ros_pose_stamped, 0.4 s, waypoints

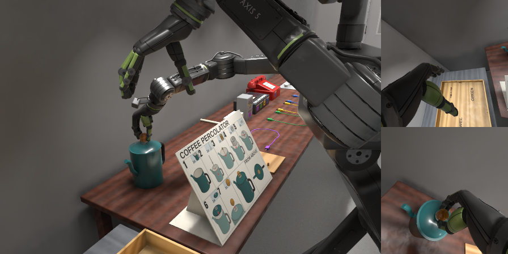R 647 -162 976, 1 1 -100, 79 -62 0, 27, tips 14 23 124, 24 65 126, 6 66 125, -10 41 57, -22 41 52. L 490 308 1285, 0 0 -100, -100 0 0, 96, tips 15 12 123, 21 -106 124, 4 -106 125, -13 -107 122, -28 -104 102. Base. Camera 391 873 1441, 7 -92 -38, -100 -6 -3
right_pose: {position: {x: 0.6474, y: -0.1617, z: 0.9760}, orientation: {x: -0.899, y: -0.438, z: -0.004, w: 0.001}}
right_gripper: {position: 0.0270}
right_thumb: {thumb_x: 0.0142, thumb_y: 0.0233, thumb_z: 0.1243}
right_index: {index_x: 0.0242, index_y: 0.0651, index_z: 0.1256}
right_middle: {middle_x: 0.0062, middle_y: 0.0657, middle_z: 0.1254}
right_ring: {ring_x: -0.0098, ring_y: 0.0415, ring_z: 0.0572}
right_little: {little_x: -0.0218, little_y: 0.0408, little_z: 0.0517}
left_pose: {position: {x: 0.4901, y: 0.3084, z: 1.2854}, orientation: {x: 0.707, y: -0.707, z: 0.001, w: 0.001}}
left_gripper: {position: 0.0960}
left_thumb: {thumb_x: 0.0151, thumb_y: 0.0120, thumb_z: 0.1231}
left_index: {index_x: 0.0211, index_y: -0.1057, index_z: 0.1242}
left_middle: {middle_x: 0.0040, middle_y: -0.1062, middle_z: 0.1253}
left_ring: {ring_x: -0.0125, ring_y: -0.1069, ring_z: 0.1215}
left_little: {little_x: -0.0281, little_y: -0.1044, little_z: 0.1022}
base: {forward: 0.0000, left: 0.0000, turn_left: 0.000}

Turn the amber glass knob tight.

right_pose: {position: {x: 0.6453, y: -0.1614, z: 0.9754}, orientation: {x: -0.995, y: -0.105, z: -0.003, w: 0.000}}
right_gripper: {position: 0.0121}
right_thumb: {thumb_x: 0.0157, thumb_y: 0.0386, thumb_z: 0.1206}
right_index: {index_x: 0.0230, index_y: 0.0594, index_z: 0.1237}
right_middle: {middle_x: 0.0060, middle_y: 0.0578, middle_z: 0.1227}
right_ring: {ring_x: -0.0099, ring_y: 0.0416, ring_z: 0.0570}
right_little: {little_x: -0.0214, little_y: 0.0409, little_z: 0.0515}
left_pose: {position: {x: 0.4901, y: 0.3096, z: 1.2835}, orientation: {x: 0.707, y: -0.707, z: 0.000, w: 0.002}}
base: {forward: 0.0001, left: 0.0001, turn_left: 0.000}
